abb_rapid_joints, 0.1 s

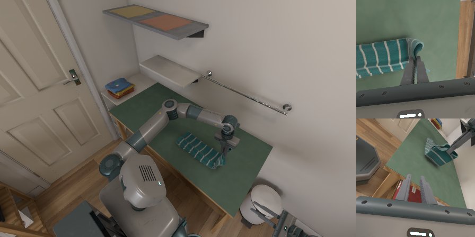R joints 92 92 -103 109 -30 60 -121, 456 -377 75, 16 87 -47, 85 12 51, 26. L joints 100 7 -85 86 -79 88 -101, 590 -99 131, 0 -14 -99, -1 -99 14, 7. Torso joints 536. Base. Camera 7 -215 995, 52 44 -73, 66 -75 2
T_ROB_R: MoveAbsJ [92.1,92.0,-103.4,109.4,-30.2,60.1,-121.5], vmax, fine, tool0;
T_ROB_R: g_MoveTo 25.9;
T_ROB_L: MoveAbsJ [99.8,7.2,-85.4,85.7,-79.5,88.4,-101.0], vmax, fine, tool0;
T_ROB_L: g_MoveTo 7.2;
Set_torso [535.9];
Set_base [0.0,0.0,0.0];

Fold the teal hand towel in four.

T_ROB_R: MoveAbsJ [92.1,92.0,-103.4,109.4,-30.2,60.1,-121.4], vmax, fine, tool0;
T_ROB_L: MoveAbsJ [99.5,9.2,-84.7,87.2,-79.3,87.8,-101.2], vmax, fine, tool0;
T_ROB_L: g_MoveTo 6.4;
